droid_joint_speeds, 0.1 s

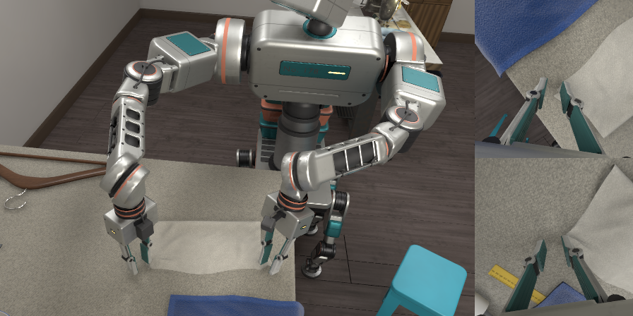R joints -65 147 72 50 -108 102 107, 762 -407 37, 0 0 -100, -83 55 0, 30. L joints 104 -10 -81 44 -130 98 -21, 730 -98 43, 16 -16 -98, -71 -71 0, 26. Torso joints 160. Camera 1334 -157 836, -78 -4 -63, -9 99 5

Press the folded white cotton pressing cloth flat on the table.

[0.00, -0.07, 0.11, 0.21, 0.06, -0.14, 0.21, 0.79, 0.02, -0.10, -0.02, 0.01, -0.18, 0.01, 0.67, 0.82, 0.000]
